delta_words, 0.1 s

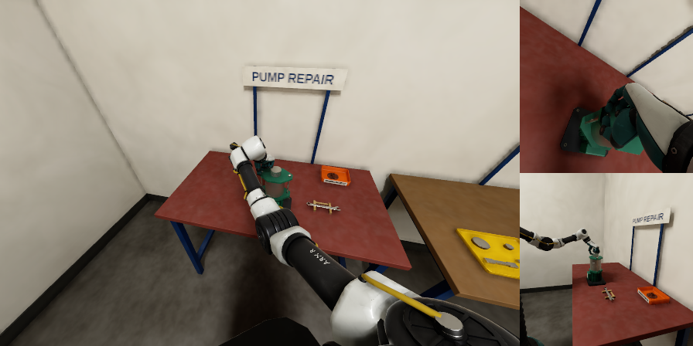R 8 516 653, 0 100 0, 40 0 92, 2, tips 16 35 107, 19 58 109, 7 45 63, -10 43 56, -22 41 51. Base. Camera 733, 0 62 78, 100 0 0

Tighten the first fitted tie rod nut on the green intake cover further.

R right 0 tipaway 0 close 2t505525480i506474478m500499501r500500500l501500500 B500500500
